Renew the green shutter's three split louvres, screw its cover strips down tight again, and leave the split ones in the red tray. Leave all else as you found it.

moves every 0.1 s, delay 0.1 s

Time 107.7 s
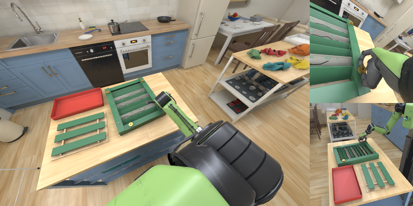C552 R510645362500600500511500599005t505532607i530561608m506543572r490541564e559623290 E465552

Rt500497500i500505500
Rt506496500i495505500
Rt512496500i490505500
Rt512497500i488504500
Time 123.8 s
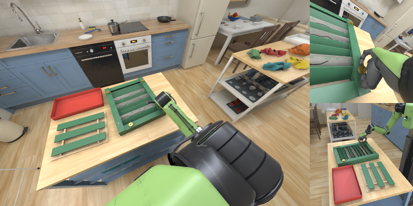C552 R510645362500600500511500599015t512527606i523569608m506543572r490541564e559623290 E465552

Rt501498500i498500500m500500502r500500501
Rt502497500i497501500r500499502
Rt505500500i494499500
Rt503505500i497495500
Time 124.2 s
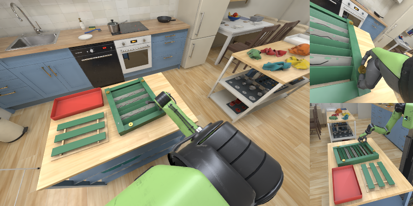C552 R510645362500600500511500599017t515524606i519570608m506543574r490540565e559623290 E465552

Rr500500501
Rt501504500i500495500
Rt500498500i500499500
Rt500500499i500497498m500500499r500500499
Rt500501499i501496498m500500497r500500497
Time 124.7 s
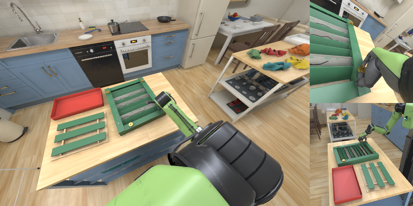C552 R510645362500600500511500599012t517528606i517565608m506543573r490540566e559623290 E465552

hold
Rt501503499i501495499m500500497r500500497
Rm500500497r500500497
Rm500500497
Rm500500497r500500497
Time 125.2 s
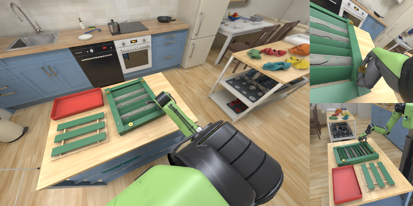C552 R510645362500600500511500599010t518529606i518564608m506544569r490540562e558623290 E465552

Rm500500497
Rm500500497r500501498
hold
hold
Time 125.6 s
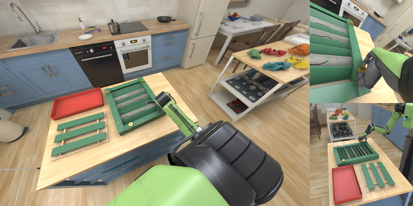C552 R510645362500600500511500599010t518529606i518564608m506544565r490541558e558623290 E465552

Rt500502499m500501499r500501499
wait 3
Rt500503499i500497499m500500501r500500501
Rt500499500i500503500m500500502r500500502
Rt500497500i500505500m500500503r500499503
Rt501497500m500500503
Ri499502500r500500502
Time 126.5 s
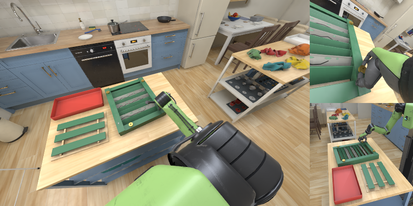C552 R510645362500600500511500599015t518527606i518569608m506544567r490541561e559623290 E465552

Rt502500500m500500502r500500502
hold
Rt501502500i500498500m500500502
Rt500504499i501494499r500500501
Rt499507499i501491499
Rr500500501
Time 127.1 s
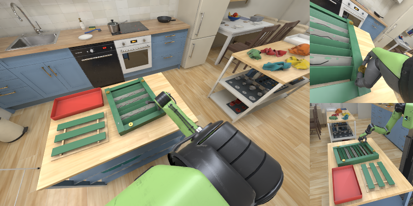C552 R510645362500600500511500599011t519529606i517566608m506544570r490541563e559623290 E465552

Rt498505499m500500501
Rt497505498i502494497r500500501
Rt496505498i503494497
Rt495506498i505494498
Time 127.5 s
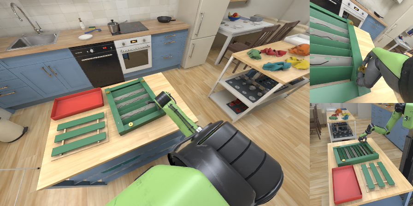C552 R510645362500600500511500599010t517530606i518564608m506544571r490541564e559623290 E465552

Rt495507498i505493498
Rt495508498i504493498
Rt496508498i503493498
Rt497508498i501493498
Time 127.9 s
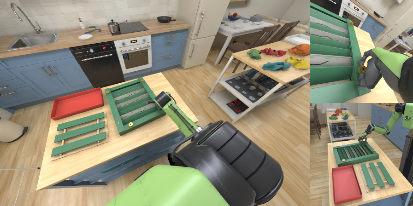C552 R510645362500600500511500599007t510531606i525562608m506544571r490541564e559623290 E465552

Rt497502500i503499500
Rt496500500i504502500
Rt496498500i504504500
Rt499497500i500504500
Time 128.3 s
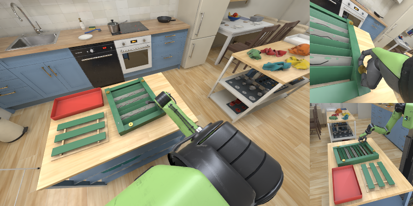C552 R510645362500600500511500599006t505532607i530562608m506544571r490541564e559623290 E465552

Rt506496500i495505500
Rt512496500i489505500
Rt514497500i488504500
Rt510500499i492500499
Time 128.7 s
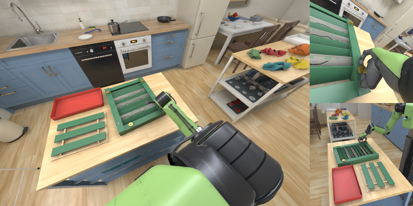C552 R510645362500600500511500599014t513527607i523568609m506544571r490541564e559623290 E465552

Rt504503499i496496499
Rt501506499i500492499
Rt500507499i501492499
Rt498505499
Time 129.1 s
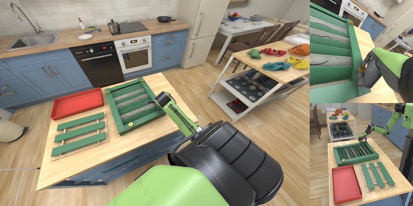C552 R510645362500600500511500599010t519529606i517565608m506544571r490541564e559623290 E465552

hold
Rt496505498i502494498
Rt495506498i504494498
Rt495506498i505493498
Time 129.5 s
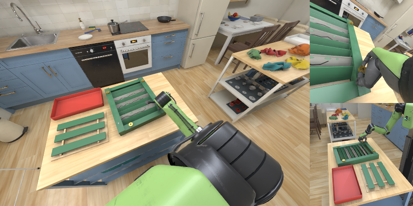C552 R510645362500600500511500599010t517530607i518564609m506544571r490541564e559623290 E465552

Rt495507498i505493498
Rt496508498i504493498
Rt497508498i503493498
Rt498508498
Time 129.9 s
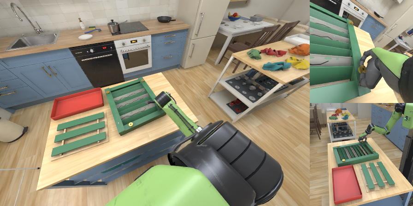C552 R510645362500600500511500599007t509531607i527561608m506544571r490541564e559623290 E465552

Rt496501500i502501500
Rt495498500i503504500
Rt498497500
Rt504496500i498505500
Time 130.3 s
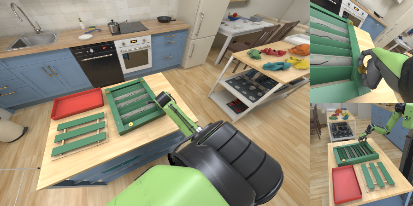C552 R510645362500600500511500599007t504532607i530563608m506544571r490541564e559623290 E465552

Rt510496500i491505500
Rt514496500i487505500
Rt511498499i490502499
Rt506501499i495498499
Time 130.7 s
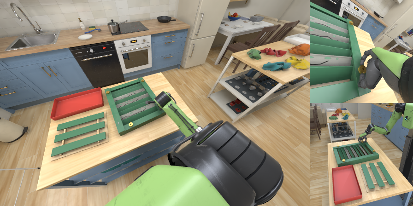C552 R510645362500600500511500599015t516527607i520569609m506544571r490541564e559623290 E465552

Rt502505499i499494499
Rt501507499i501492499
Rt499506499i501493499
Rt498505499
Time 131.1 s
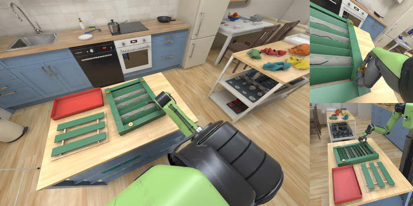C552 R510645362500600500511500599010t519530606i518565608m506544571r490541564e559623290 E465552

Rt497505498i502494498
Rt496505498i504494498
Rt495506498i505494498
Rt495507498i505493498
